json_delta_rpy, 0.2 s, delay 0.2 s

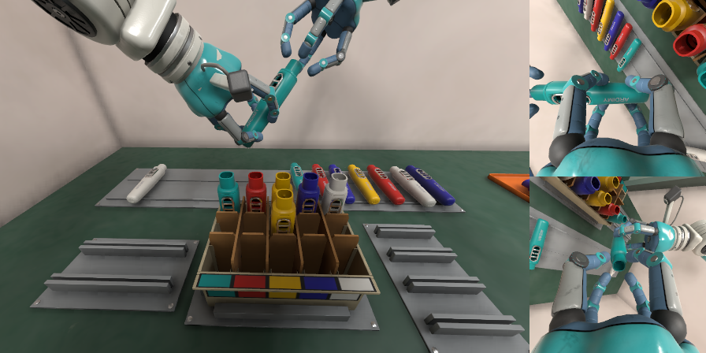R 515 -57 293, -42 56 -71, 25 83 50, 34, tips 0 -23 123, 24 0 123, 0 24 123, -24 0 123. L 464 14 208, 46 -57 -69, -85 -4 -53, 36, tips 0 23 122, 25 0 123, 0 -26 123, -23 0 122. Base. Head 0 34. Camera 166 0 306, 83 0 -56, 0 -100 0

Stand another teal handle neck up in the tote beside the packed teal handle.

{"right": {"position": {"x": -1.7, "y": 2.2, "z": -2.5}, "grip": 0.16, "thumb": {"thumb_x": 0.0, "thumb_y": 1.7, "thumb_z": 0.0}, "index": {"index_x": -2.4, "index_y": 0.0, "index_z": 0.0}, "middle": {"middle_x": 0.0, "middle_y": -1.2, "middle_z": 0.0}, "ring": {"ring_x": 2.4, "ring_y": 0.0, "ring_z": 0.0}}, "left": {"grip": 0.16, "middle": {"middle_x": 0.0, "middle_y": 0.0, "middle_z": 1.0}}}
